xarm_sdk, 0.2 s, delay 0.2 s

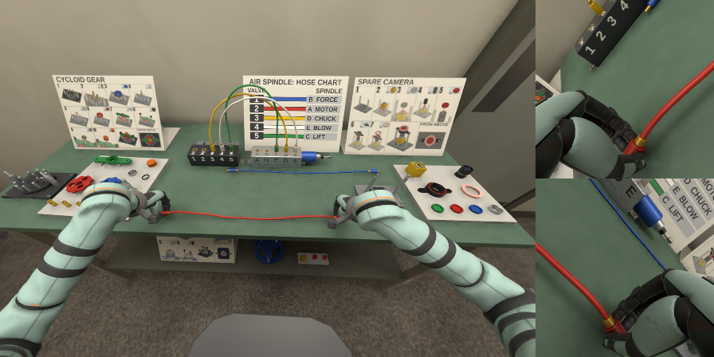R 436 -198 28, -3 -4 -100, 100 -1 -3, 11, tips 12 26 105, 18 49 105, 3 49 105. L 429 347 28, -3 5 -100, -100 -3 3, 11, tips 13 -27 104, 17 -50 105, 4 -50 105. Base. Camera 143 4 515, 67 4 -74, 5 -100 -1
right.set_servo_cartesian([436.3, -197.6, 27.8, -178.4, 2.6, 89.6])
right.set_gripper_position(113)
right.move_thumb(11.6, 26.0, 104.6)
right.move_index(17.6, 49.3, 105.2)
right.move_middle(3.4, 49.4, 105.1)
left.set_servo_cartesian([429.2, 347.3, 28.1, 178.2, 2.7, -88.4])
left.set_gripper_position(115)
left.move_thumb(12.6, -26.8, 103.7)
left.move_index(17.3, -50.2, 104.9)
left.move_middle(3.8, -50.3, 105.3)
base.move(0.0, 0.0, 0.0)

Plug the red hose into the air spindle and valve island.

right.set_servo_cartesian([457.2, -183.9, 43.4, -174.6, -12.6, 85.7])
right.set_gripper_position(0)
right.move_thumb(13.5, 40.5, 100.4)
right.move_index(17.1, 40.2, 102.0)
right.move_middle(3.7, 44.3, 103.0)
left.set_servo_cartesian([450.5, 343.8, 43.4, 174.5, -12.9, -84.9])
left.set_gripper_position(0)
left.move_thumb(13.7, -38.4, 99.9)
left.move_index(17.0, -42.4, 102.1)
left.move_middle(4.0, -46.0, 103.7)
base.move(0.0, 0.2, 0.0)
